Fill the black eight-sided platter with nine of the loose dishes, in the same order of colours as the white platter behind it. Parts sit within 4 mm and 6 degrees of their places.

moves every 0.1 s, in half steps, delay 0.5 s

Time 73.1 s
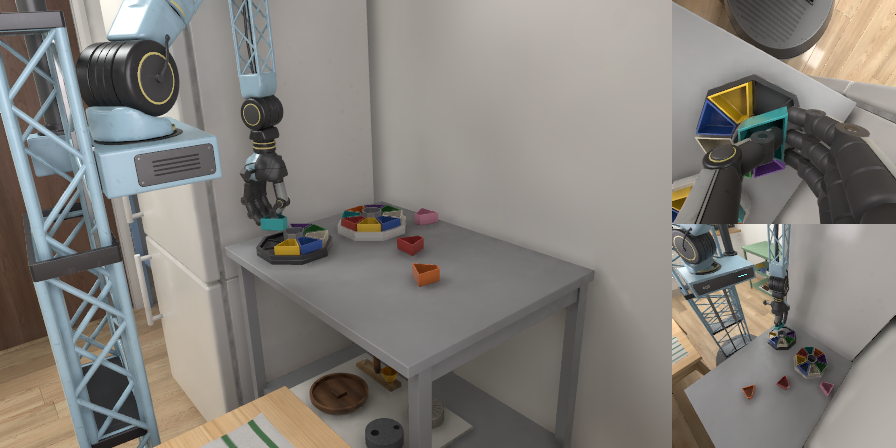C519 R447614601496600502411495545000t500489675i530511678m500510677r470509678e443430591

hold
hold
hold
R499510498500496500500
R497518500500494500500e582518477
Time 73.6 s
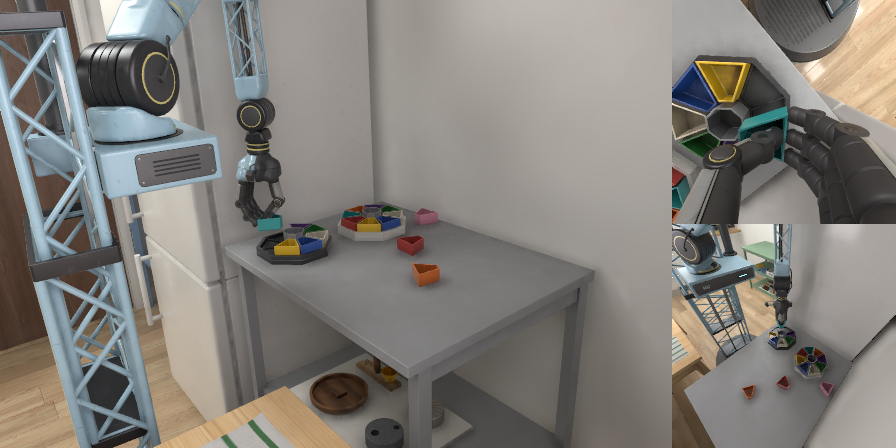C519 R442616604495600501402495517000t500489675i530511678m500510677r470509678e437432595

R500526500500494500500
R503526500
R498530501
R500532503503498500500
R500536500
R500536500
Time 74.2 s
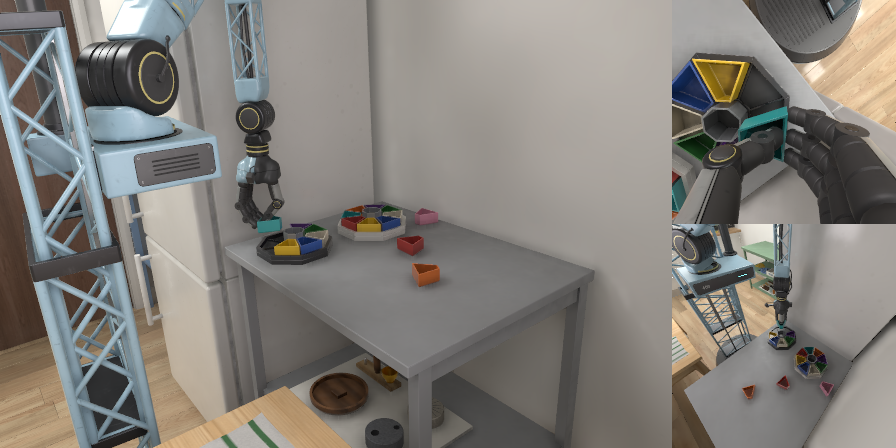C519 R441618604495600500401495514000t500489675i530511678m500510677r470509678e444433594

R498526501
R500512500
hold
hold
R500500500
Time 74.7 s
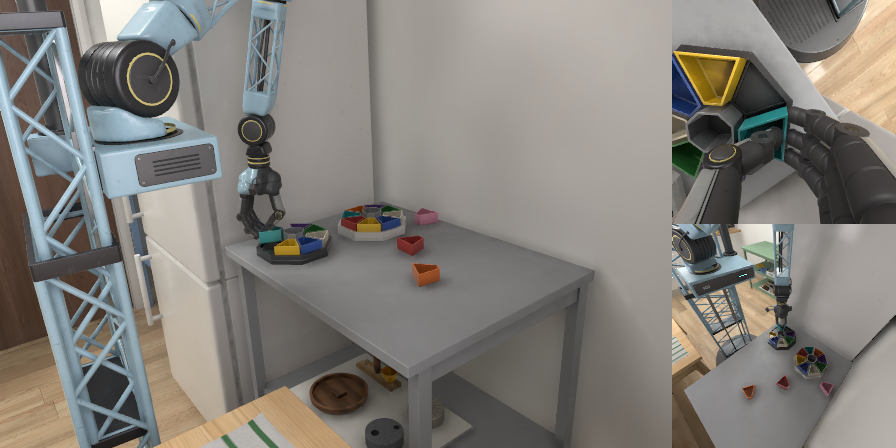C519 R442626605495600501401495512000t500489675i530511678m500510677r470509678e467444590

hold
R500500500t500511495i500494498m500494498
Rt500505498i500497499m500497499r500497498
R500502500t500499500i500501500m500501500r500501500
hold
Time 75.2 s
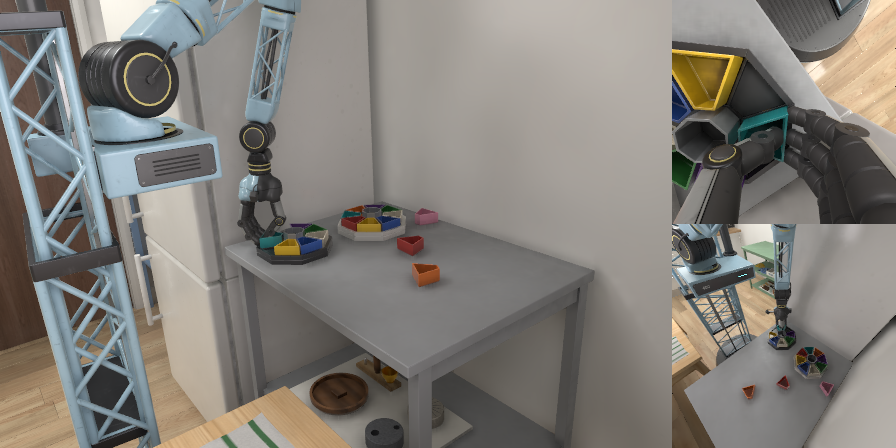C519 R442629605495600501401495512000t500489675i530511678m500510677r470509678e472449589

Rt500499500i500501500m500501500r500501500
R500500500t500499500i500501500m500501500r500501500
R500498500t500498500i500502500m500502500r500502500
R500492500t500494500i500506500m500506500r500506500
R500484500t500490500i500509500m500509500r500510500
R503468498t500488500i500511500m500512500r500512500
R508450497499498498500r500510500
R517454496499496498500t500494500i500504500m500505500r500506500
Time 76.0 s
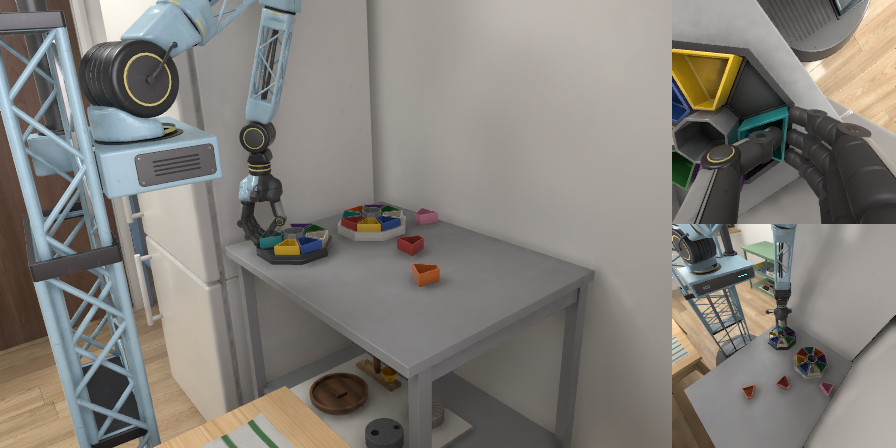C519 R442630605495600501401495512002t500487676i530513678m500512678r470511678e472449590

R522472497500494500500
R531490493e424480527
R536492492500494500500e424486531
R549492490499490498500e439492528
R585496482499482498500e475502517
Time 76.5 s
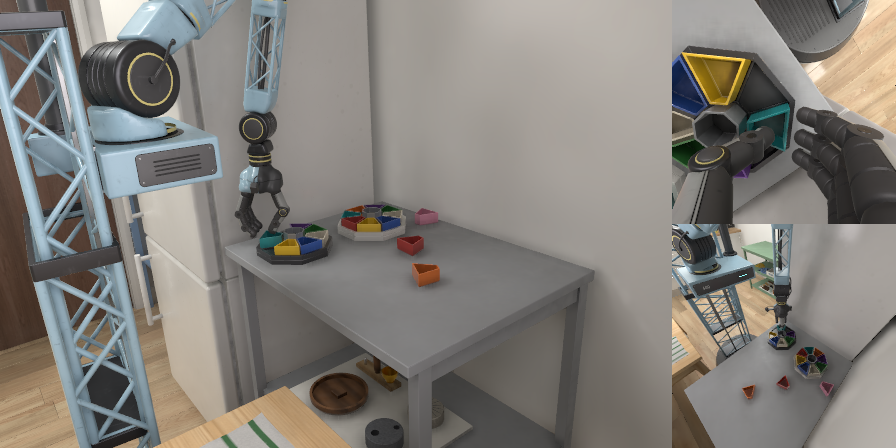C519 R443622605495600501401495511026t500475676i530524678m500524678r470524678e464441589

R619500475500478500500
R631502471500476500500
R634500472499474498500
R634500472499474498500
R634500472499474498500
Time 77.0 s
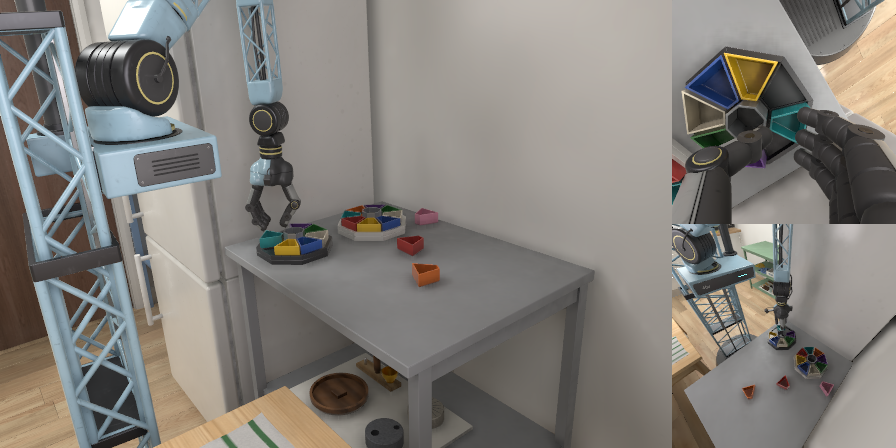C519 R452619603495600501400495504028t500473676i530525678m500525678r470525678e446434594

R636500471500474500500
R634500472502474499500
R634502472500474497500e565528478
R633506473500474497500e565534478
R628510474499476498500e565540478
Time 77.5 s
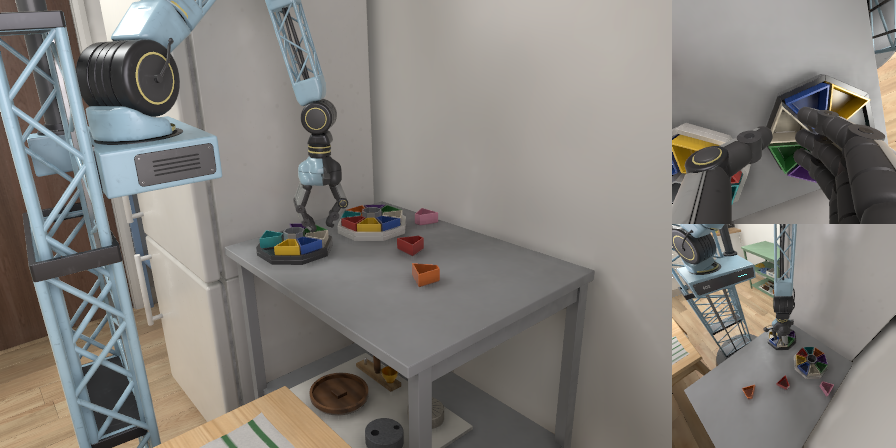C519 R486619596494600499402494482028t500473676i530525678m500525678r470525678e453439595

R613516477500478500500e561542482
R594518480502482499500
R564518487502488499500
R536512492500494497500
R515506497
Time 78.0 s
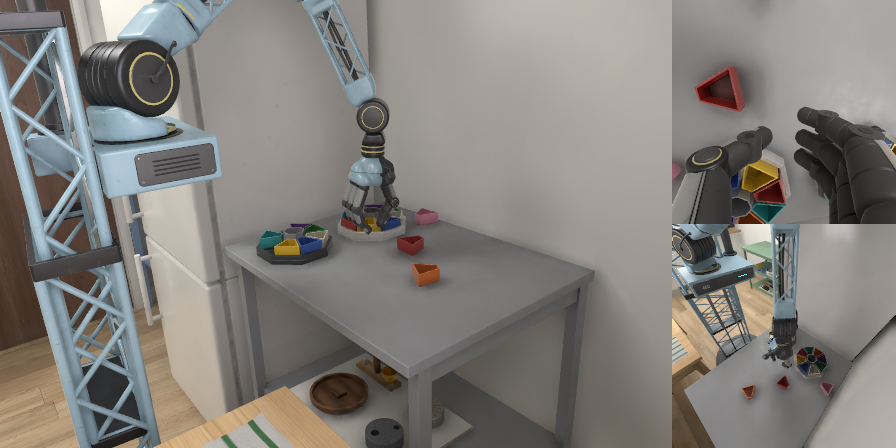C519 R520619589495600498409494460028t500473676i530525678m500525678r470525678e468447591

hold
hold
hold
hold
R498510501500498500500t500504500i500497500m500497500r500496500
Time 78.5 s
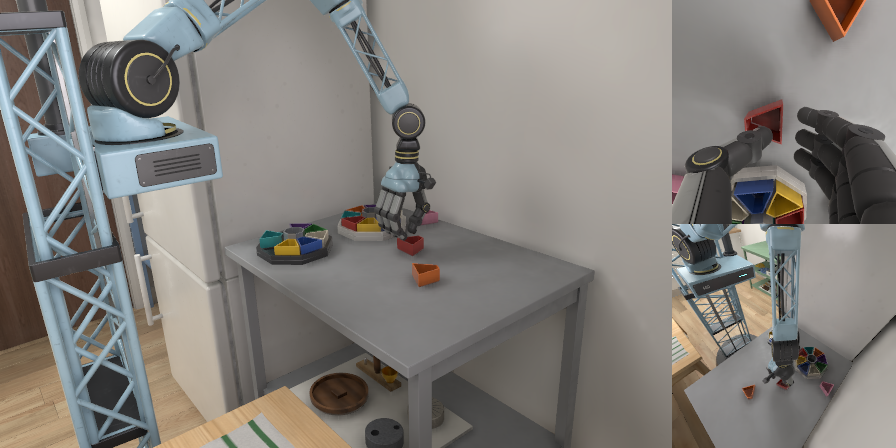C519 R538623585495600497414494449028t500473676i530525678m500525678r470525678e480456588

R498522501t500505500i500495500m500496500r500495500
R500538500t500505500r500495500
R500544500t500505500i500495500m500496500r500495500
R500536500t500505500i500495500m500496500r500495500
R500522503t500505500i500495500m500496500r500495500
Rt500505500i500495500m500496500r500495500
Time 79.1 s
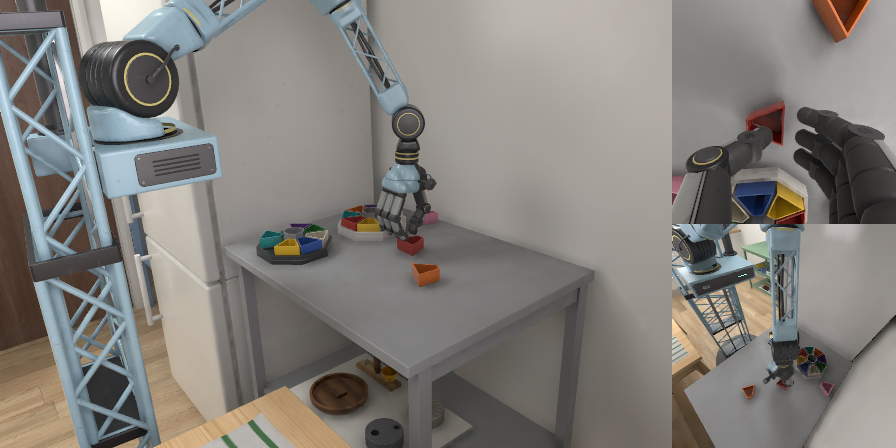C519 R538624585496600497414495449026t500474676i530524678m500524678r470524678e480456588

R500502500t500505500i500495500m500496500r500495500
Rt500505500i500495500m500496500r500495500
Rt500505500i500495500m500496500r500495500
Rt500505500i500495500m500496500r500495500
R500498500t500505500i500495500m500496500r500495500
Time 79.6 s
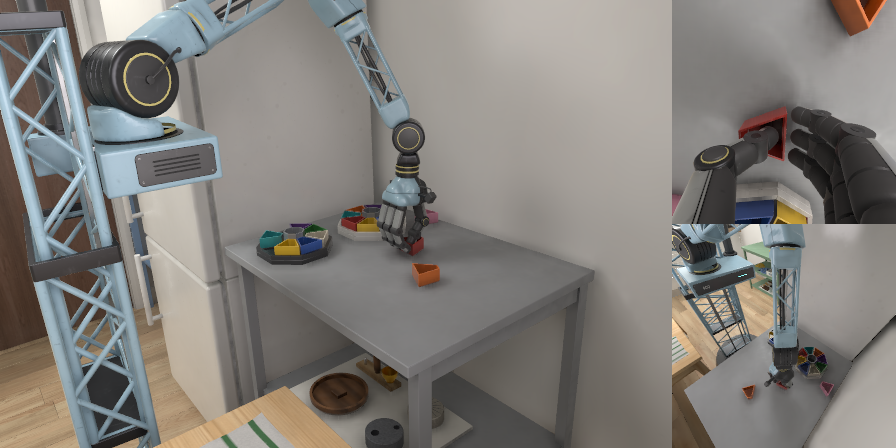C519 R538633585495600497414495449013t500481676i530516678m500518678r470516678e484463589

R500490500t500500499i500500499m500496501r500499500
R499476498t500499499i500500499m500496500r500500499
R493446500t500503499i500498499m500500499r500497499
R481420501t500509497i500495499m500499499r500495498
R453416503t500515494i500492498m500497498r500492497e447422491
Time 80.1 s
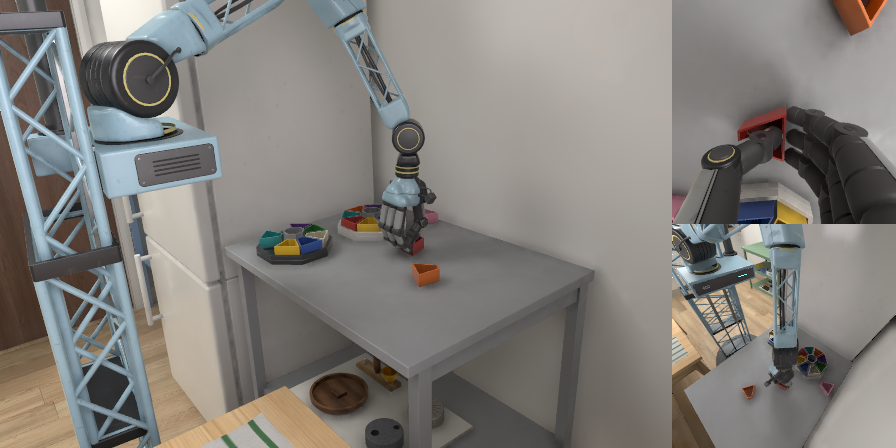C519 R538633585496600497414495449002t500487676i530510678m500512678r470511679e484463589

R423432502500498500500t500517492i500490496m500494497r500491496
R393462504t500516493m500493497r500490496
R373484504498496501500
R359498504m500494498
R357500505498496501500
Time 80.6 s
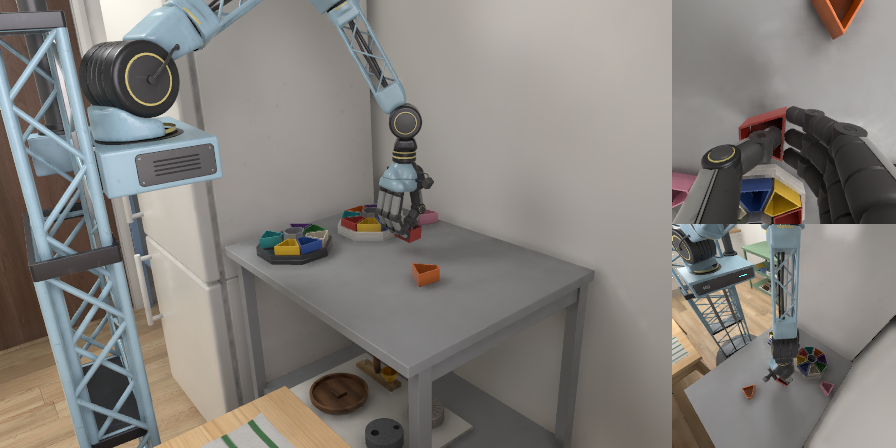C519 R536621585496600498414495449000t500487676i530510678m500510678r470509679e479455588

R356500504498496501500
R357500505e465466493
R357498505501496502500e472470488
R359498504501496502500e476474490
R359500504500496503500e481482494
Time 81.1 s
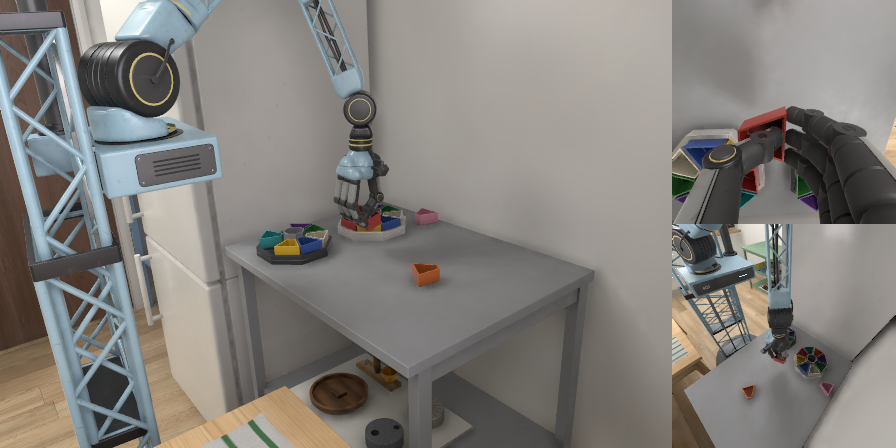C519 R506614586496600497416495447000t500488676i530509678m500510677r470509678e465439587

R364504505498496501500
R386508504
R411508502501498502500
R445506502
R473504500
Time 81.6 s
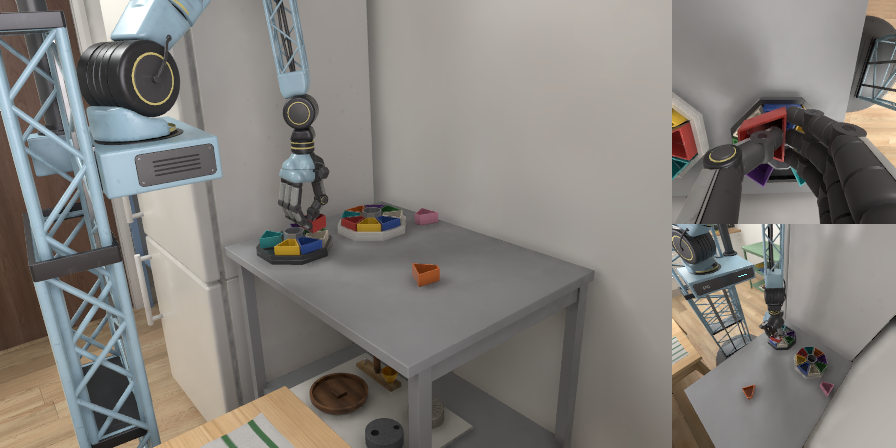C519 R470614587497600497417496444000t500488676i530509678m500510678r470509678e455431585

R491502501
hold
R500500500
hold
hold
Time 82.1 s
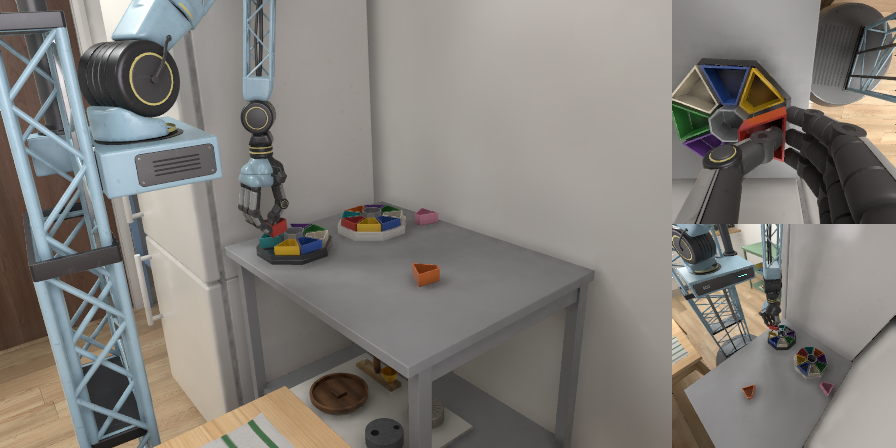C519 R446615588497600497418496442000t500488676i530509678m500510678r470509678e457431585

R500508500500498500500
R498520501500496500500t500514494i500489496m500495498
R500538503
R500550503500498500500
R500552500
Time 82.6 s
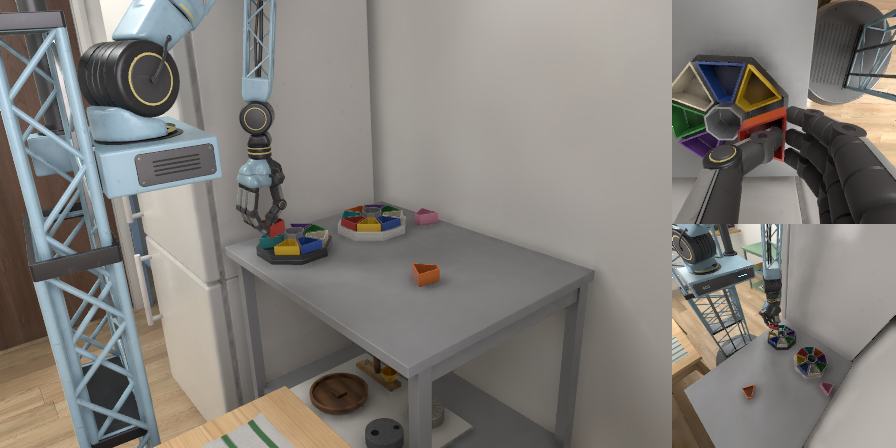C519 R446616588496600497418495442000t500488676i530509678m500510678r470509678e458431584

R499544498
R500530500
R500516500
hold
hold
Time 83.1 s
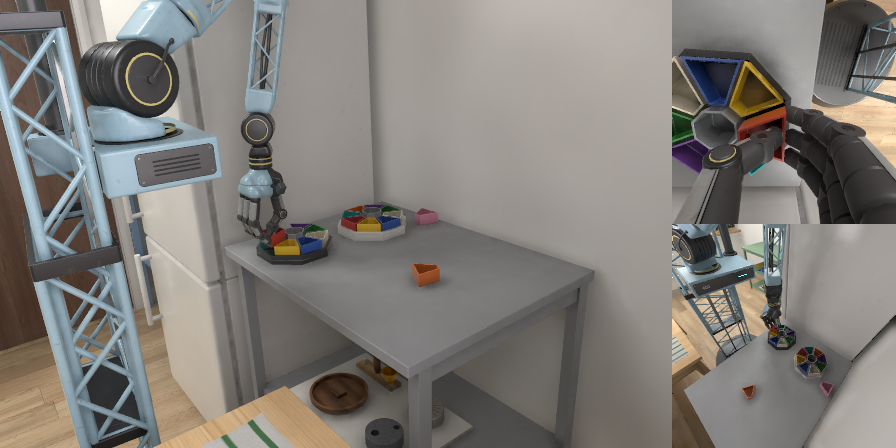C519 R445623589496600497420495441000t500488676i530509678m500510678r470509678e466439586

R499502498t500511496i500492497m500496499r500492497
Rt500504499i500497499m500499500r500497499
Rt500499500i500501500m500501500r500501500
hold
R502500499t500499500i500501500m500501500r500501500
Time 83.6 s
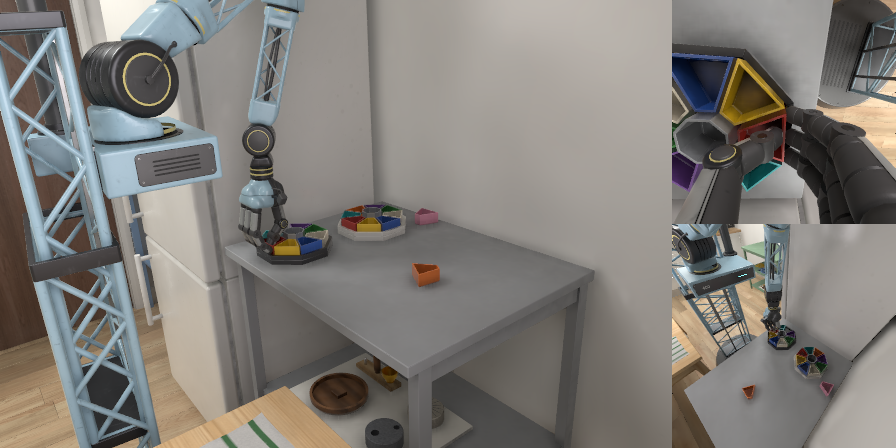C519 R445629589496600497420495441000t500488676i530509678m500510678r470509678e474448587

R502498499i500501500m500501500r500501500
R500490500t500497500i500503500m500503500r500503500
R500480500t500493499i500507499m500507500r500508499
R505458497t500490499i500510499m500510500r500510499
R514446492500502500500t500489499i500512499m500512500r500511499
R536454482500506500500i500509500r500508500
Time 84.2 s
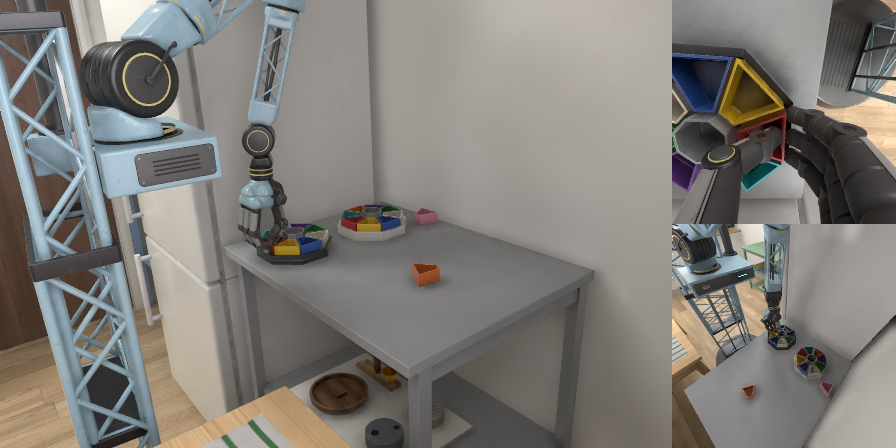C519 R445630589496600497420495441001t500486676i530510679m500511678r470511679e474448587

R560474470498510501500t500495500
R590490454498516501500m500502500
R610496445500520500500
R622500437500520500500
R628500435500520500500
